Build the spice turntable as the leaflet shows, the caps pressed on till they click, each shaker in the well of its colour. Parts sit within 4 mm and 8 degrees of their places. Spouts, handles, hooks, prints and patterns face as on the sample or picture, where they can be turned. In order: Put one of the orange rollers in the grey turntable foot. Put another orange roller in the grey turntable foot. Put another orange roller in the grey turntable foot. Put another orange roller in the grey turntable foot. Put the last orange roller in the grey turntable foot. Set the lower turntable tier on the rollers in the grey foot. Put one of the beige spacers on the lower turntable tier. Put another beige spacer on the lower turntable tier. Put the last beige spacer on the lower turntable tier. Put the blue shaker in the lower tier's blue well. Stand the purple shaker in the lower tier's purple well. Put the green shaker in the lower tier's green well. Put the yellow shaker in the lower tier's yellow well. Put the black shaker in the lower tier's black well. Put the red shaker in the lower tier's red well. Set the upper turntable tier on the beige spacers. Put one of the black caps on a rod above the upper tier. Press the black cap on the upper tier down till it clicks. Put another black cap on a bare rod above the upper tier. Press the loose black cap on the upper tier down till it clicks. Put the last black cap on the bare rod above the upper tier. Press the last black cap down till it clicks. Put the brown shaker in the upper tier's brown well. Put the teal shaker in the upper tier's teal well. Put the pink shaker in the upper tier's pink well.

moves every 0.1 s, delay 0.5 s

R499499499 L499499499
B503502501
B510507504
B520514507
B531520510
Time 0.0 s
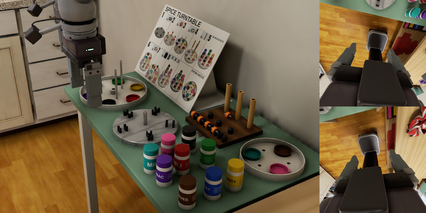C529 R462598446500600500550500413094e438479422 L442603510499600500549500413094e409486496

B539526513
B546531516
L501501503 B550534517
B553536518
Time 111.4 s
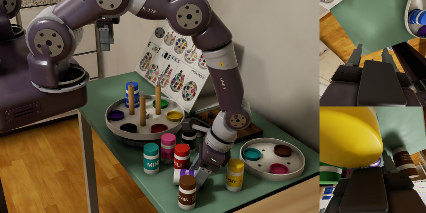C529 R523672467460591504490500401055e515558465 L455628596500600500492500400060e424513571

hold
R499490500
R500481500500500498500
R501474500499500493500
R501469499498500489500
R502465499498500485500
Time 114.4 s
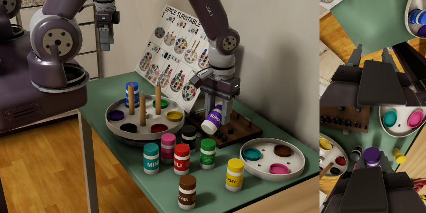C529 R541642498502600502577500437041e500530484 L455628596500600500492500400060e424513571

R511496519515501488500
R511495520516501488500
R510496520517500488500
R510496520517500488500e483529493 Le501500500
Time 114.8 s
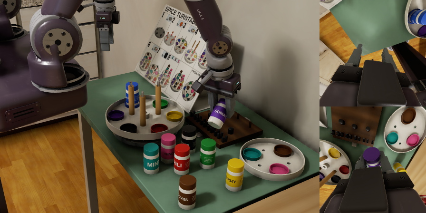C529 R546642508515597521581500441041e498531483 L454628596500600500492500400060e424513571

R510495520516500488500e491524496 Le502500500
R510495520516500489500e498520499 Le502500501
R510495520516500489500e503519501 Le502500501
R510496519516501488500e507520502 Le502500501
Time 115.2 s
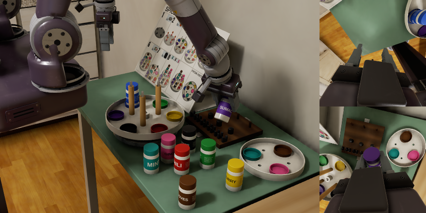C529 R551641517531586541581499441041e490540480 L454628596500600500492500400060e424513571

R509498518516501488500e509522504 Le502500501
R508504515513501490500e512523505 Le502500501
R506512512509500493500
R503521508505500496500
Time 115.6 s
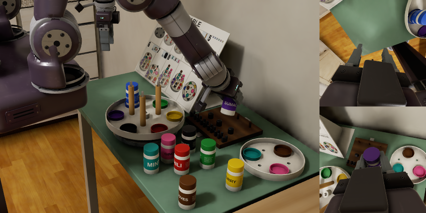C529 R556640526544567560581499441041e486550478 L454628596500600500492500400060e424513572

R501527503e513524505
R499523500501501500500
R498515499
R498506499
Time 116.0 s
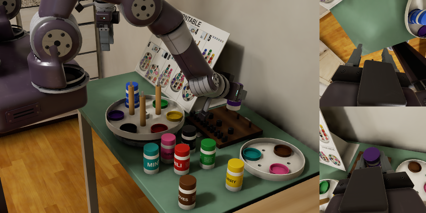C529 R560640534553546572581499441041e489559480 L454628596500600500492500400060e424513572

R499503499
hold
hold
hold
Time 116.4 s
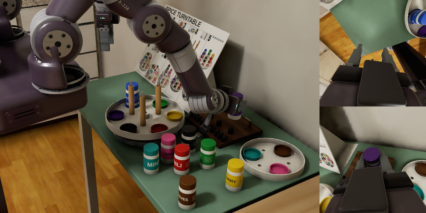C529 R562650537554540574581499441041e494569482 L455629596500600500492500400060e424513572

R499503499
R499507498
R499508499
R500506499
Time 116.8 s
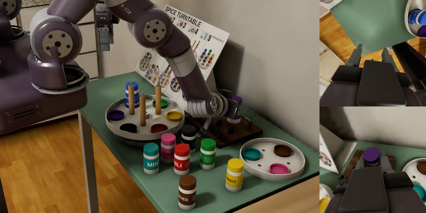C529 R562653537555540573580499441041e495571482 L454628596500600500492500400060e424513572

R500503500
R499501499
hold
R499499500
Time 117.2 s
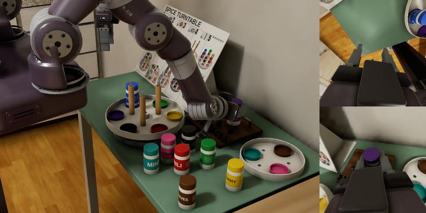C529 R562655536554540573581499441041e495573482 L454628596500600500492500400060e424513572

R499499500
hold
hold
R499500500
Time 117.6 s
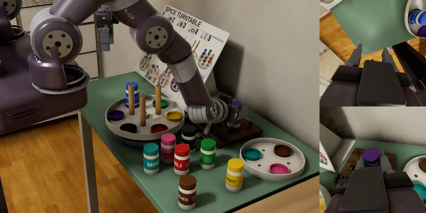C529 R562657536555540573580499441041e495575482 L454628596500600500492500400060e424513572

R499501500
R499502500
R499502499
R499501499e496505499 Le502501500
R499501500e495506499 Le502500501
R498502500e498504500
R499499500
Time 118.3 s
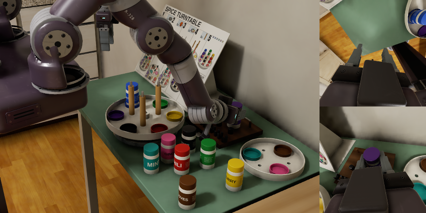C529 R562657536555540573580499441041e496575482 L454628596500600500492500400060e424513572

hold
hold
hold
hold
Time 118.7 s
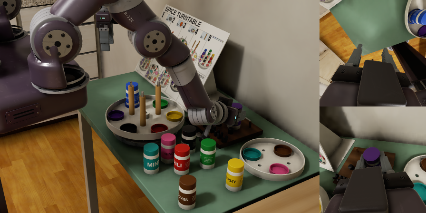C529 R562658536555540573580499441041e494577482 L454628596500600500492500400060e424513572

hold
R498499500500500500514
hold
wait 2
R500498499
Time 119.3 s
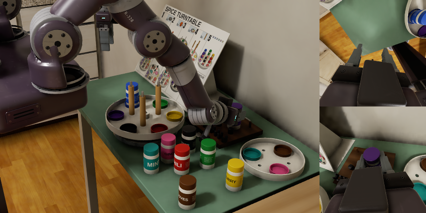C529 R562658536555540573580499441041e494577482 L454628596500600500492500400060e424513572

R500490499
R499481500
R499477500
R498478500499500501500
R499485500495500504500e502477502 Le499500500
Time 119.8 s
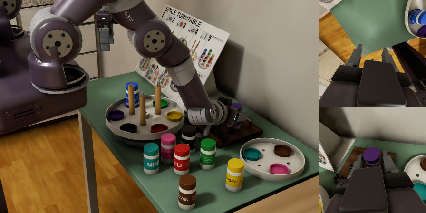C529 R562658536555540573580499441055e494577482 L454628596500600500492500400060e424513572

R499493500491500508500
R498498499488500510500
R498499499487500511500
R498498499486501512500
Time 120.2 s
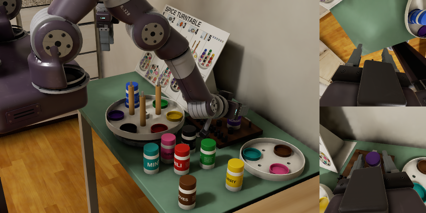C529 R562652536555540573580499440055e493572481 L454628596500600500492500400060e424513572

R499498499485501512500
R499499498485501512500
R499499499485501512500
R499498499486501511500
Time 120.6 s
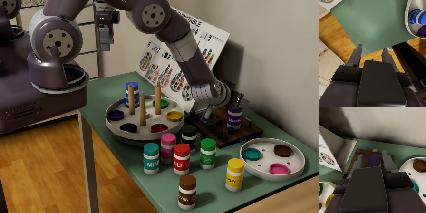C529 R561648536550554568580500440055e494562483 L455628596500600500492500400060e424513572

R498498499487501511500
R498497501488500511500
R498497502488500510500
R499496501488501509500
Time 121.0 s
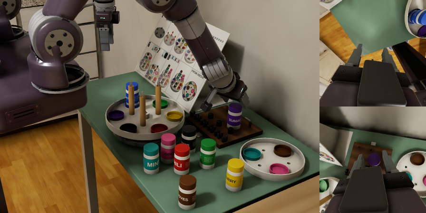C529 R561648536540575553579501439055e498551488 L454628596500600500492500400060e424513572

R500496499487501510500
R500496498485501511500
R500497497484502511500
R501497498486502509500
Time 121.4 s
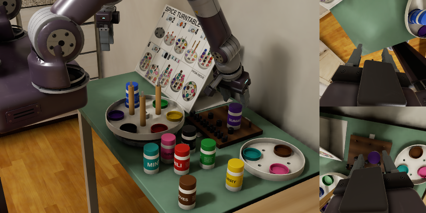C529 R561648536526590536579502438055e508541496 L454628596500600500492500400060e424513572

R500497499490501507500
R499498499493501505500
hold
hold
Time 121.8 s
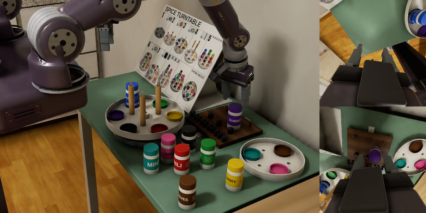C529 R560648536511598517578502437055e510543502 L454628596500600500492500400060e424513572

hold
R498506497499499501500
R497514495
R497518496499500500500
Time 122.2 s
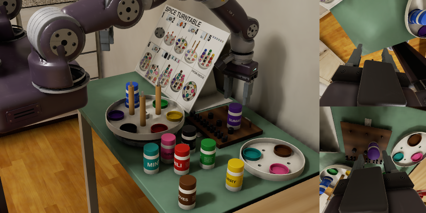C529 R561647535500600500576500435055e511551505 L455628596500600500492500400060e424513572

R498519498
R499516500
R499512500
R499505500
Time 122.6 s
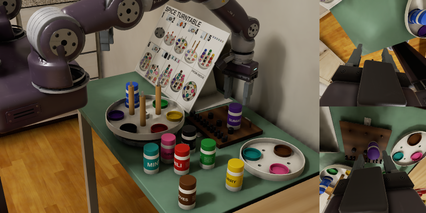C529 R560648535499600499576500435055e511552506 L454628596500600500492500400060e424513572

hold
hold
R499499499500500500480
hold
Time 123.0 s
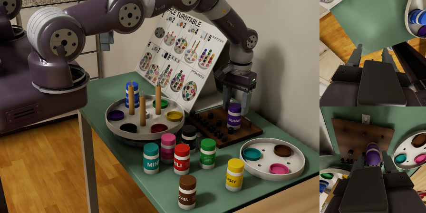C529 R560656534499600498576499435055e512558506 L454628596500600500492500400060e424513572

hold
hold
hold
hold
